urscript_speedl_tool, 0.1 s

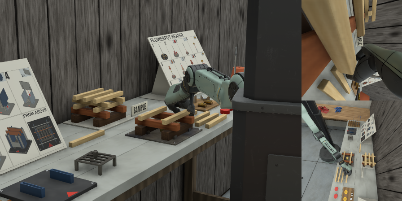R 128 466 1766, 37 71 60, -85 0 53, 13, tips 20 34 149, 20 79 150, 8 53 90, -13 48 80. Base. Camera 488, 0 23 97, 100 0 0

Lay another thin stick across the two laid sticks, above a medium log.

speedl(in_tool([0.008, 0.003, 0.011, 0.00, 0.00, 0.00]), a=5)
rq_move(227)
set_thumb([0.000, 0.000, 0.000])
set_index([0.000, 0.000, 0.000])
set_middle([0.000, 0.000, 0.000])
set_ring([0.000, 0.000, 0.000])
set_base([0.000, 0.000, 0.00])
